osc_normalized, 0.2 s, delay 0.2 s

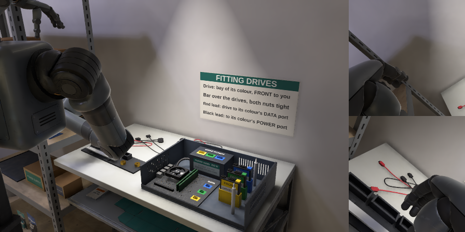R 533 52 129, 6 -4 -100, 95 -30 7, 41, tips 17 18 124, 26 76 125, 6 75 125, -15 76 121. L 486 187 591, 26 0 -97, -95 20 -25, 96, tips 17 13 122, 29 -106 123, 6 -107 125, -18 -107 121. Base. Camera -485 -655 636, 89 30 -34, 31 -95 -3

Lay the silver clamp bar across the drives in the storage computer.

[0.024, 0.067, -0.090, -0.002, -0.002, -0.004, 0.15, 0.000, 0.000, 0.000, 0.000, 0.000, 0.000, 0.000, 0.000, 0.000, 0.000, 0.000, 0.000, 0.000, 0.000, 0.000, 0.000, 0.000, 0.000, -1.00, 0.000, 0.000, 0.000, 0.000, 0.000, 0.000, 0.000, 0.000, 0.000, 0.000, 0.000, 0.000, 0.000, 0.000, 0.000]
